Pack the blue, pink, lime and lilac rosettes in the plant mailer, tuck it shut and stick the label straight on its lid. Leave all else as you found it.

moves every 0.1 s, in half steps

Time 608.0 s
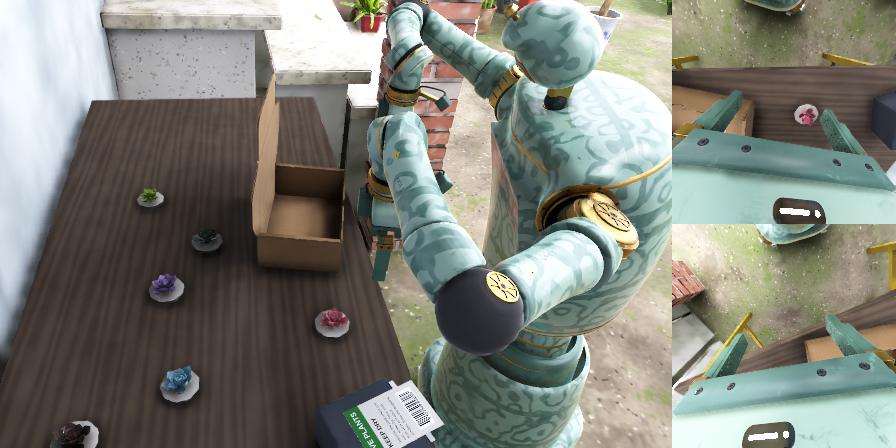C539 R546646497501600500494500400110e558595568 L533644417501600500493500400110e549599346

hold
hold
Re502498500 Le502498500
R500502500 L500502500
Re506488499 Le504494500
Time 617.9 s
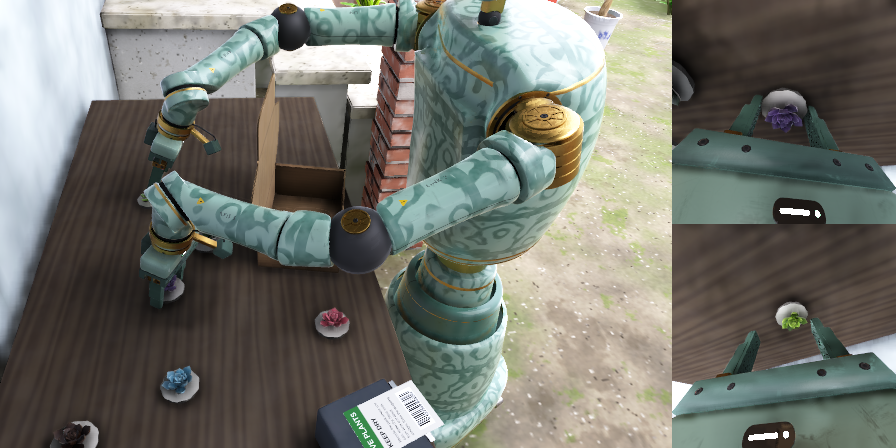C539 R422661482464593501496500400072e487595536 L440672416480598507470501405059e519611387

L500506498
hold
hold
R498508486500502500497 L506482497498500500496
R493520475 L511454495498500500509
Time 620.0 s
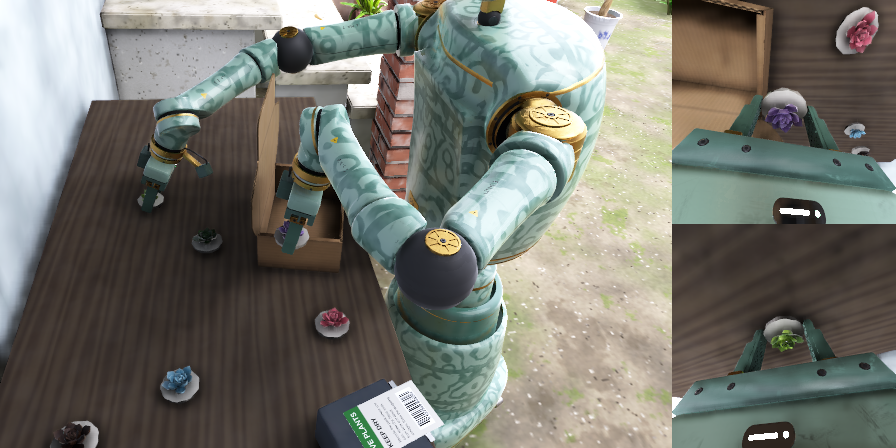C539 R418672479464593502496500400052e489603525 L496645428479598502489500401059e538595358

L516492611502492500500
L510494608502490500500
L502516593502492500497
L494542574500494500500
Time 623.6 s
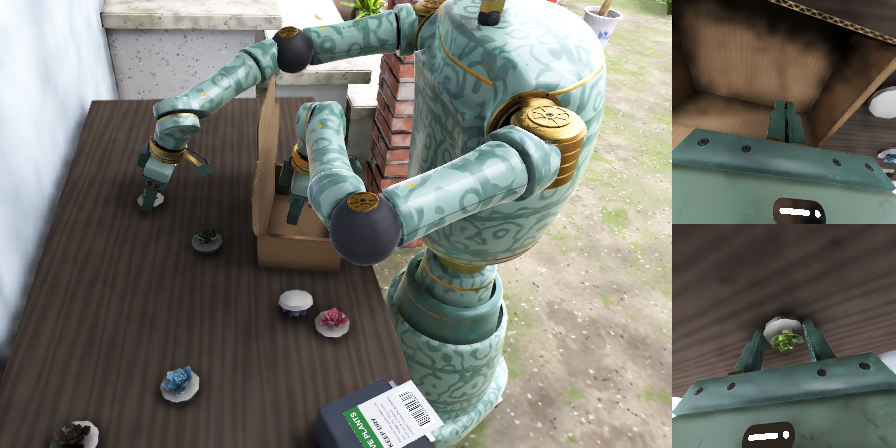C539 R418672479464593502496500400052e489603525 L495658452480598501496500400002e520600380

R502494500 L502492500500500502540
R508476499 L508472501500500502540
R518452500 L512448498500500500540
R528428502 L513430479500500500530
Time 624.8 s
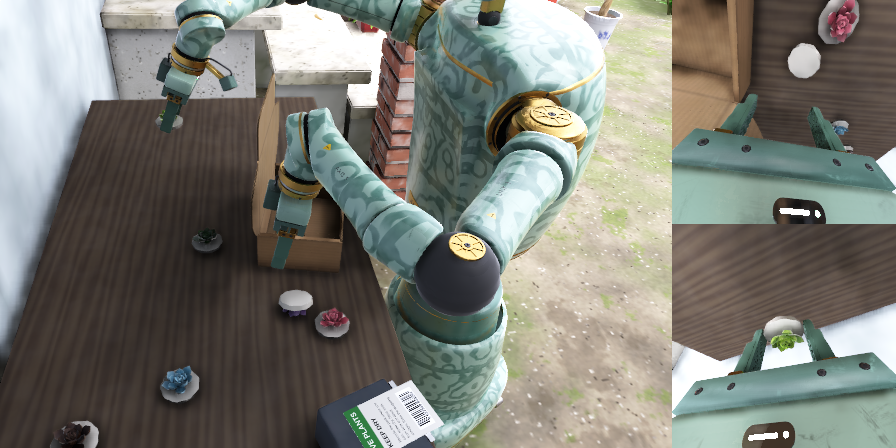C539 R430629492464593500498500400052e489575551 L490643413480598502496501400072e543593355

R520412549 L460506400
R520414547502498498500 L452508405
R519420543 L443512410
R516436534500498498500 L438516415
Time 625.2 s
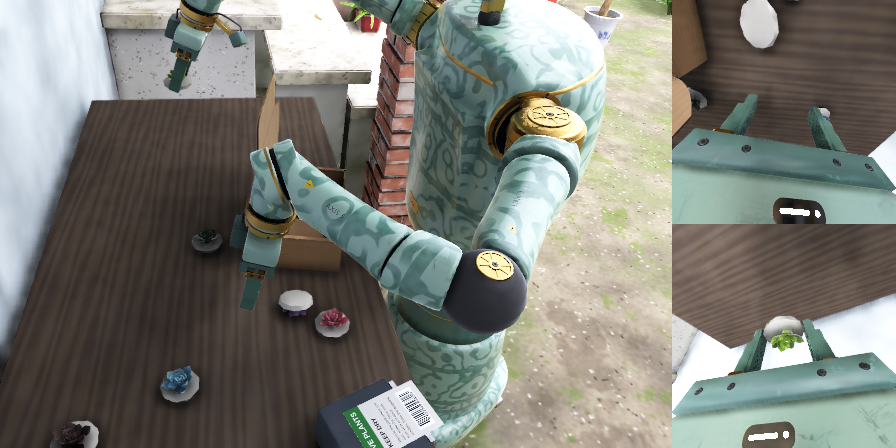C539 R434612501465594500500500400052e494565560 L479645393480598502496501400072e550596351

R511454526 L436520417
R506476515 L436522419
L438526421
R500498500 L441534426
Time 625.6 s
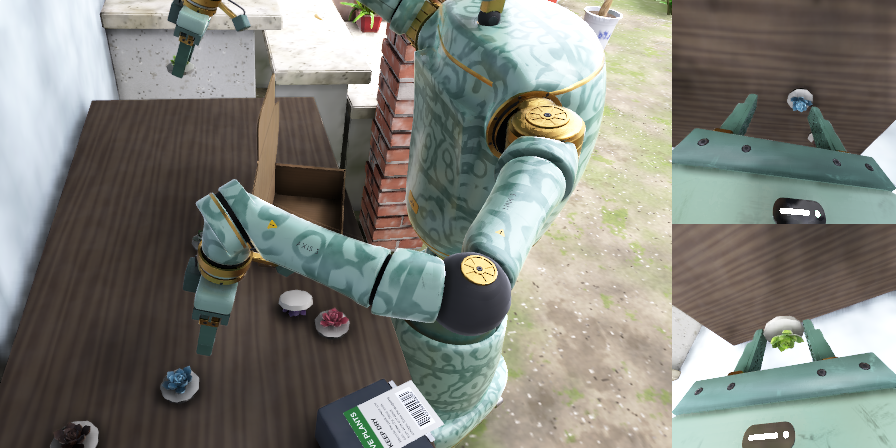C539 R435608504465594500500500400052e496562563 L466650376480598502496501400072e547599353

L449544439498500500500
L466548467
L481546491
L492528503
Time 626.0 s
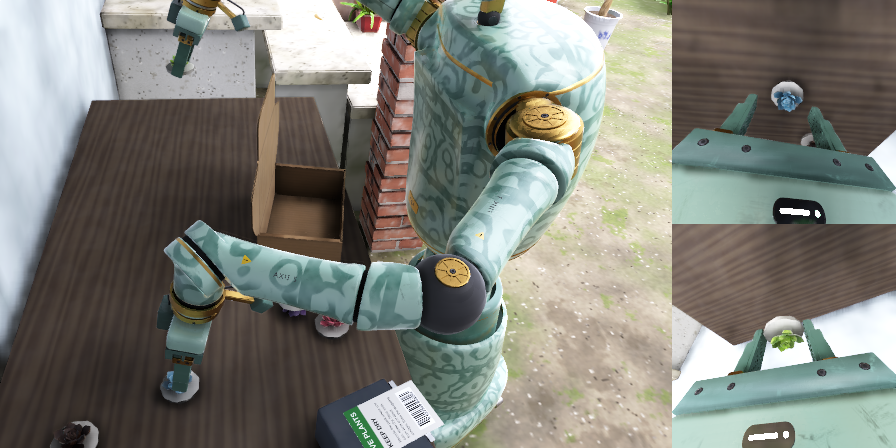C539 R435608504466594500500500400052e496562562 L459660370480598501496500400072e542603356

hold
hold
L502498500
hold
hold
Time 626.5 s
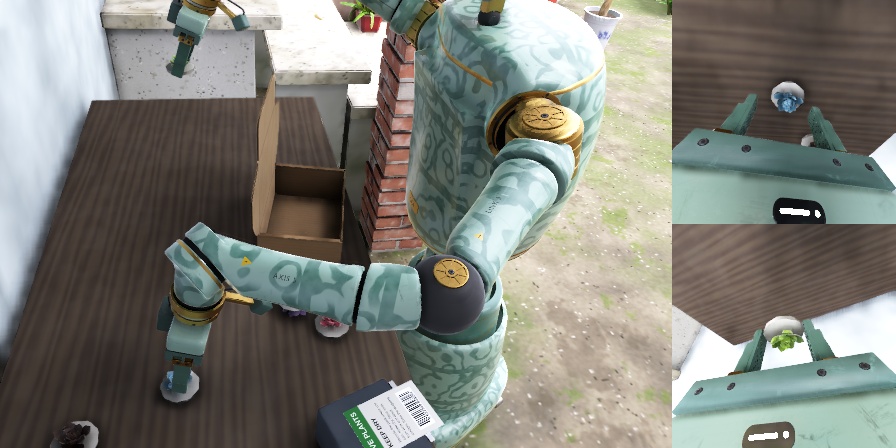C539 R435608504466594500500500400052e496562562 L459660370480598501496500400072e542604357

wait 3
R502498500 L502498502
hold
hold
L500500500
L497512494
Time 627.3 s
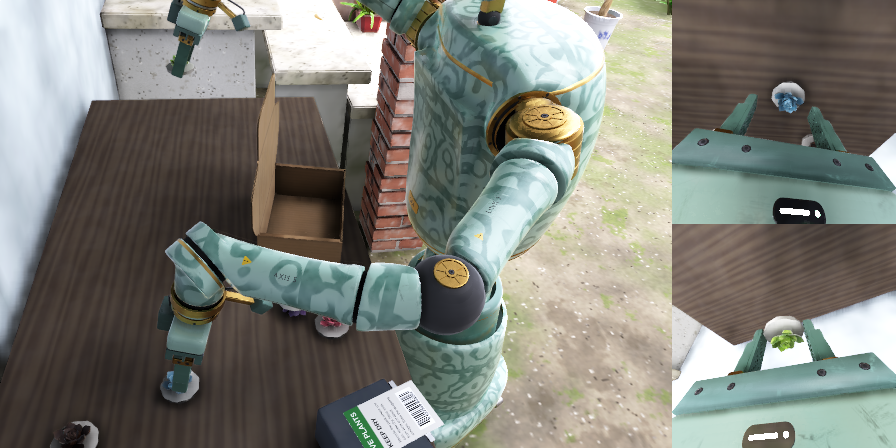C539 R435608504465594500500500400052e496562562 L459660370479598501496500400072e542604357

L491526489500500500497
L491536491
L490540497500500500497
L492538501
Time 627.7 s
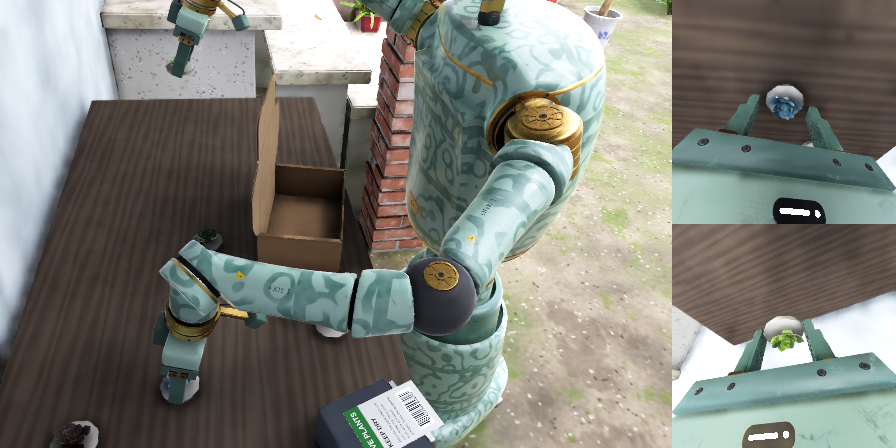C539 R435608504465594500500500400052e496562562 L457667369480598501496500400066e540607359

L494532501500500502497
L498518502
L500506500500500500497
hold
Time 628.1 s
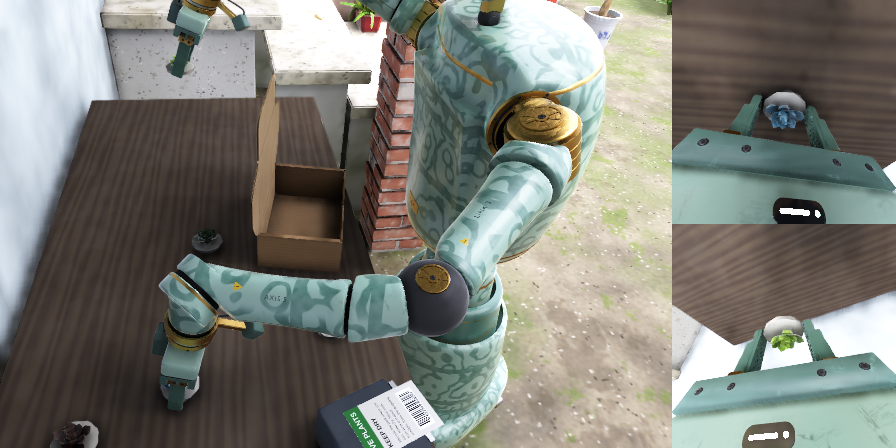C539 R435608504465594500500500400052e496562562 L456672369479598501496500400060e539609360

L500496500500500500497
hold
L502498500500500500497
hold
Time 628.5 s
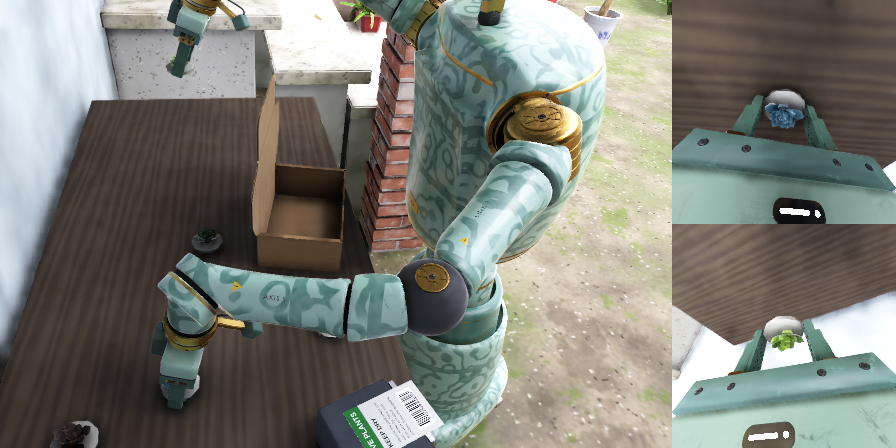C539 R435608504465594500500500400052e496562562 L456671369480598501496500400056e539609360

hold
hold
L506478499
L510452499
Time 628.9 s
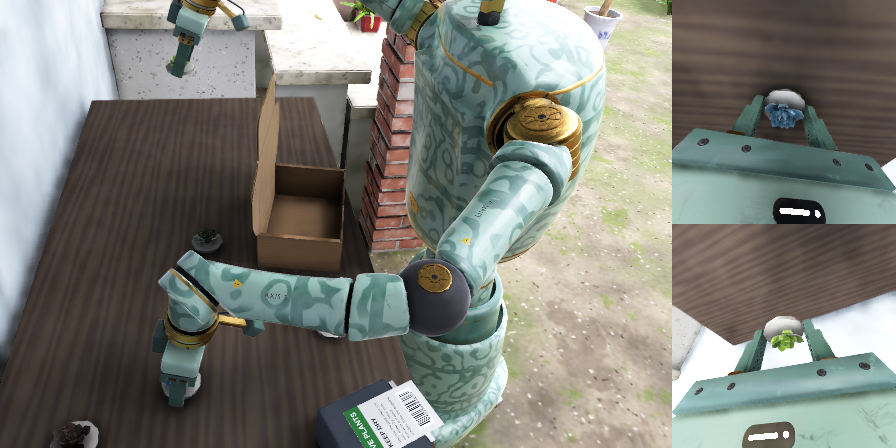C539 R435608504466594500500500400052e496562562 L457669369480598501496500400055e540609360

L514426504500498502500
L516414514500496502500
L513418538500490500500
L508430562500482500500
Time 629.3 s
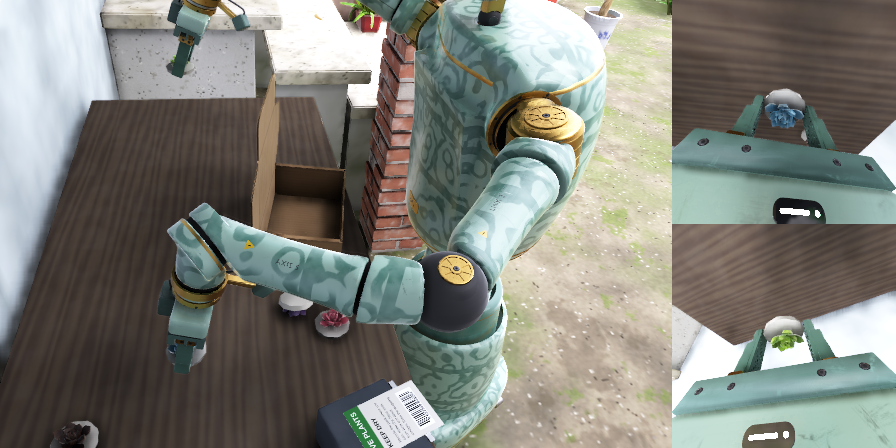C539 R435608504465594500500500400052e496562562 L460652374479598500501500400055e542602356

L502446579500478500500
R502498502 L499458583500478500500
L499470568500482498500e471474518
L500478550500486500500
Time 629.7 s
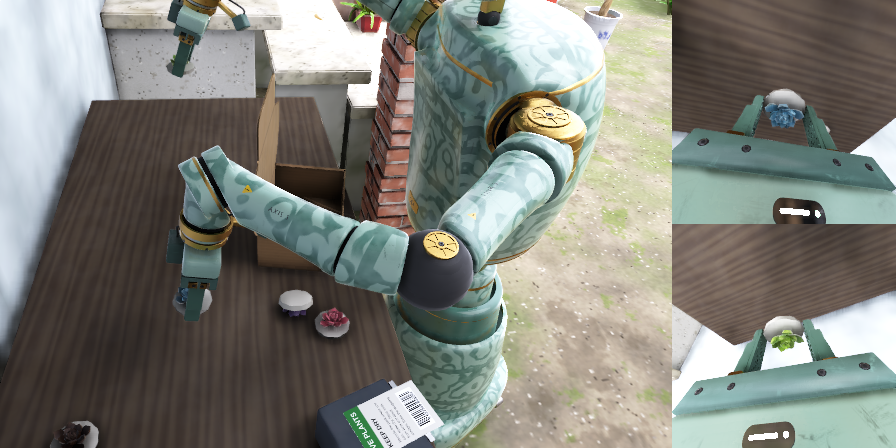C539 R435608504466594500500500400052e496562562 L460645389480598496516500401055e537597359

L501486526
L501494510502498500500
hold
hold
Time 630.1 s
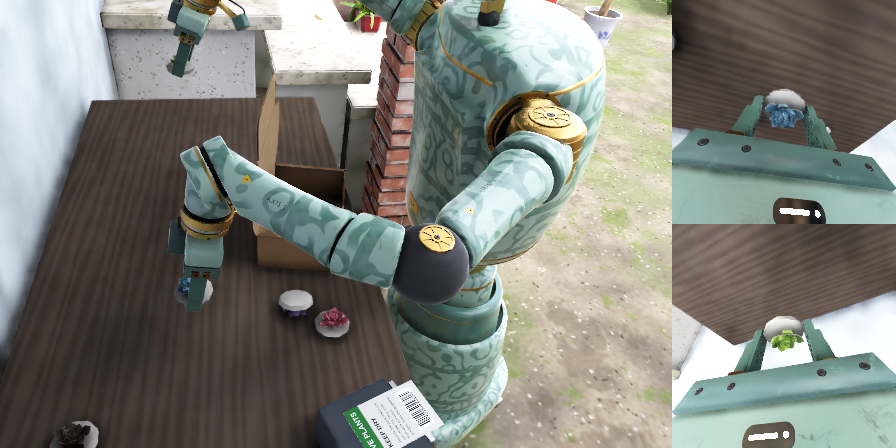C539 R435608504465594500500500400052e496562562 L460644391479598497518500402055e536595360

hold
B495503497
B487509491
B477515484
